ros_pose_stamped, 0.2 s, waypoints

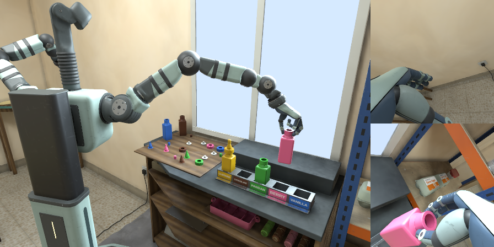R 194 -824 262, -1 1 -100, -14 -99 -1, 24, tips 13 19 104, 20 57 105, 4 55 105, -9 36 47. L 441 328 395, 0 0 -100, -99 -17 0, 81, tips 13 10 103, 18 -89 104, 3 -89 105, -11 -90 102. Base. Camera -732 -675 593, 91 25 -32, 26 -97 -2
right_pose: {position: {x: 0.1937, y: -0.8244, z: 0.2622}, orientation: {x: -0.997, y: 0.072, z: 0.003, w: 0.003}}
right_gripper: {position: 0.0240}
right_thumb: {thumb_x: 0.0126, thumb_y: 0.0195, thumb_z: 0.1039}
right_index: {index_x: 0.0199, index_y: 0.0568, index_z: 0.1052}
right_middle: {middle_x: 0.0044, middle_y: 0.0553, middle_z: 0.1052}
right_ring: {ring_x: -0.0087, ring_y: 0.0358, ring_z: 0.0474}
left_pose: {position: {x: 0.4407, y: 0.3281, z: 0.3946}, orientation: {x: -0.765, y: 0.645, z: 0.002, w: 0.001}}
left_gripper: {position: 0.0806}
left_thumb: {thumb_x: 0.0126, thumb_y: 0.0103, thumb_z: 0.1033}
left_index: {index_x: 0.0177, index_y: -0.0890, index_z: 0.1043}
left_middle: {middle_x: 0.0034, middle_y: -0.0895, middle_z: 0.1053}
left_ring: {ring_x: -0.0106, ring_y: -0.0901, ring_z: 0.1021}
base: {forward: 0.0000, left: 0.0000, turn_left: 0.000}

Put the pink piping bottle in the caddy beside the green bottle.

right_pose: {position: {x: 0.1580, y: -0.8176, z: 0.2353}, orientation: {x: -0.993, y: 0.116, z: 0.003, w: -0.002}}
right_gripper: {position: 0.0090}
right_thumb: {thumb_x: 0.0138, thumb_y: 0.0402, thumb_z: 0.0974}
right_index: {index_x: 0.0182, index_y: 0.0455, index_z: 0.1021}
right_middle: {middle_x: 0.0050, middle_y: 0.0456, middle_z: 0.1016}
right_ring: {ring_x: -0.0087, ring_y: 0.0358, ring_z: 0.0473}
left_pose: {position: {x: 0.4402, y: 0.3297, z: 0.3943}, orientation: {x: -0.765, y: 0.644, z: 0.001, w: 0.000}}
